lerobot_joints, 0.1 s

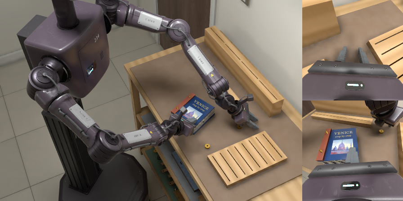R joints 65 17 -115 80 3 -1 -111, 482 157 75, 25 82 -52, 96 -29 0, 0. L joints 72 20 -125 45 -22 -23 -37, 731 286 25, 66 24 -71, 34 -94 0, 36. Torso joints 839. Base. Camera 874 -925 1498, -32 59 -74, 90 42 -6
{"right_j1.pos": 64.8, "right_j2.pos": 17.2, "right_j3.pos": -114.6, "right_j4.pos": 80.3, "right_j5.pos": 2.9, "right_j6.pos": -1.2, "right_j7.pos": -111.4, "right_grip.pos": 0, "left_j1.pos": 72.0, "left_j2.pos": 19.9, "left_j3.pos": -124.7, "left_j4.pos": 44.5, "left_j5.pos": -21.9, "left_j6.pos": -22.9, "left_j7.pos": -37.0, "left_grip.pos": 33, "t1.pos": 839.5, "forward.pos": 0.0, "left.pos": 0.0, "turn_left.pos": 0.0}

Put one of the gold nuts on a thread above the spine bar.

{"right_j1.pos": 64.8, "right_j2.pos": 17.2, "right_j3.pos": -114.7, "right_j4.pos": 80.1, "right_j5.pos": 2.6, "right_j6.pos": -1.3, "right_j7.pos": -111.3, "right_grip.pos": 0, "left_j1.pos": 72.1, "left_j2.pos": 20.0, "left_j3.pos": -124.7, "left_j4.pos": 44.8, "left_j5.pos": -22.0, "left_j6.pos": -23.1, "left_j7.pos": -37.0, "left_grip.pos": 33, "t1.pos": 839.3, "forward.pos": 0.1, "left.pos": 0.0, "turn_left.pos": 0.0}
